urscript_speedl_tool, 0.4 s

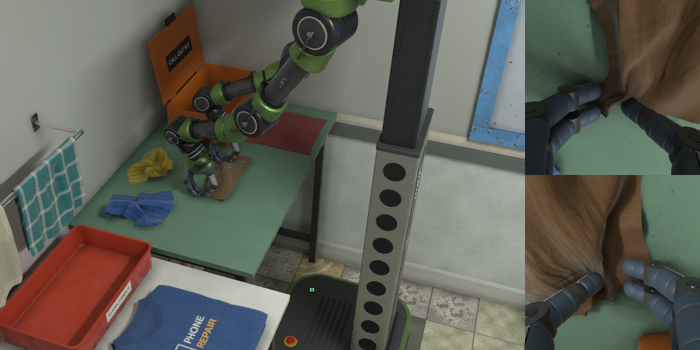R -122 1384 1919, -2 100 1, -94 -2 34, 17, tips 0 -17 145, 12 17 146, -12 17 146. L -189 1384 1730, -2 100 1, 94 2 -34, 19, tips 0 17 144, 12 -20 147, -12 -18 146. Base. Camera 1401, 1 60 80, 100 -1 0

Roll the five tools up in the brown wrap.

speedl(in_tool([0.001, -0.004, 0.001, 0.00, 0.00, 0.00]), a=5) # right
rq_move(204) # right
set_thumb([0.000, -0.003, 0.000]) # right
set_index([0.000, 0.000, 0.000]) # right
set_middle([0.000, 0.000, 0.000]) # right
speedl(in_tool([-0.002, 0.001, 0.000, 0.00, 0.00, 0.00]), a=5) # left
rq_move(249) # left
set_thumb([0.000, -0.019, -0.008]) # left
set_index([0.000, 0.017, -0.006]) # left
set_middle([0.000, 0.017, -0.004]) # left
set_base([0.000, 0.000, 0.000])
